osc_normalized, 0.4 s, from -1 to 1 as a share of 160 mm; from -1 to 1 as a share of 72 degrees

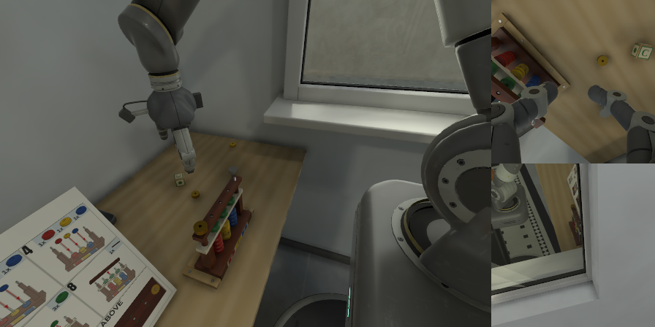R 553 -111 208, 0 0 -100, 77 -64 0, 37, tips 0 -31 176, 30 125 157, 0 29 178, -30 125 157. Base. Camera 216 230 511, 36 -72 -59, -91 -42 -5

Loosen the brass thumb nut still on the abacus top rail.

[-0.237, 0.256, 0.020, 0.002, -0.002, -0.547, 0.51, 0.000, 0.000, 0.000, 0.000, 0.000, 0.000, 0.000, 0.000, 0.000, 0.000, 0.000, 0.000, 0.000, 0.000, 0.000]
